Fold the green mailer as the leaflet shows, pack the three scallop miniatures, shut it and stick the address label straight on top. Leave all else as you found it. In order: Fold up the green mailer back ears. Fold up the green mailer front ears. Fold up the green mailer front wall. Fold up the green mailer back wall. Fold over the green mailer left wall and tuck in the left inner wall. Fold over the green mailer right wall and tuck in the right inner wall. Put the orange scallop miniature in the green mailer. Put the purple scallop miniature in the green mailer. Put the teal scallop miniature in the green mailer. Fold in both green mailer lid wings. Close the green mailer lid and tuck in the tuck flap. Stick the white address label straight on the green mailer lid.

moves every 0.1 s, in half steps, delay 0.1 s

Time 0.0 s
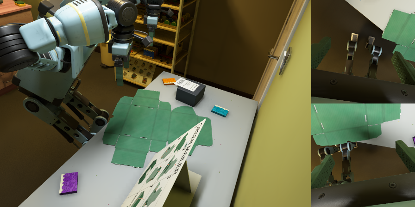C538 R479605420499600501493501400110e416565379 L501615527500600500493500400110e489573603

hold
B499499500
B497495499
B495489498
B493484497
B490480497
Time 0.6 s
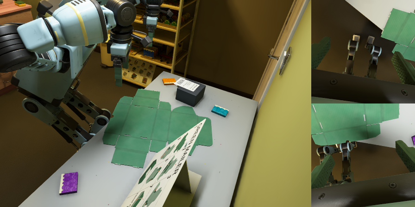C538 R478605418499600500493500400110e414565377 L500615526500600500493500400110e488573601

B488476496
B486472496
B485468495
B483466494
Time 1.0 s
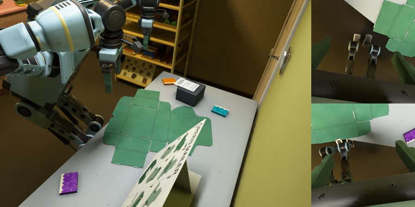C538 R471605407499600500492500400110e407565367 L495615514500600500491500400110e483573590

B482465494
B482464494
B482463494
B483464494
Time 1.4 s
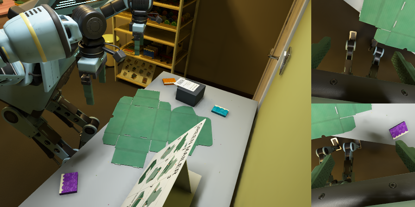C538 R460605391499600501490501400110e396565352 L486615498500600500490500401110e476573573

B483466495
B484468495
B485471495
B487474495
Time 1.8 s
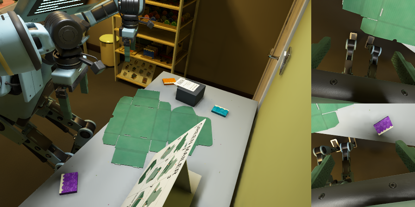C538 R450605375499600501488501401110e384565337 L477615481500600500488500401110e468573557

B489478496
B492482497
B494487498
B496492499
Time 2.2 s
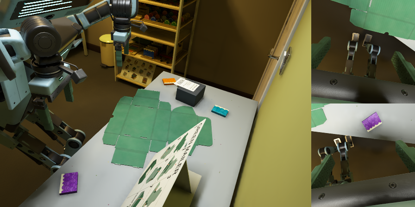C538 R442605365499600501487501401110e377565327 L471615470501600500487500401110e463573547

hold
hold
hold
hold
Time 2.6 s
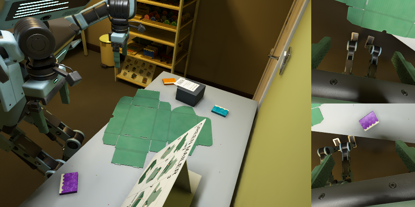C538 R441605363499600501487501401110e375565326 L470615468500600500487500401110e462573545

hold
L526522517
L553544537
L563554545
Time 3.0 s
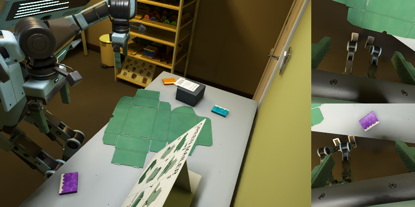C538 R441605363499600501487501401110e375565326 L472616470501600500486500401110e462575546

L562552544
L562550542500498500500
L558548539
L536530525e498512514
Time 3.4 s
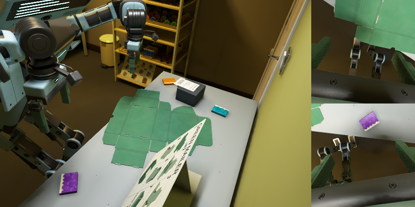C538 R441605363499600501487501401110e375565326 L486628479500600500487500401110e463584553

L513510509
hold
hold
hold
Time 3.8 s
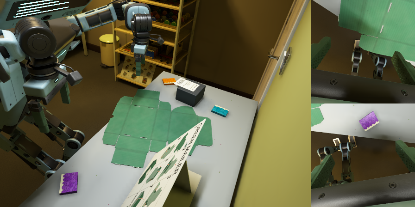C538 R441605363499600501487501401110e375565326 L490631483500600500487500401110e463585555

hold
R499500498502502499500
R499502494504504498500
R498504490504506498500e489508496
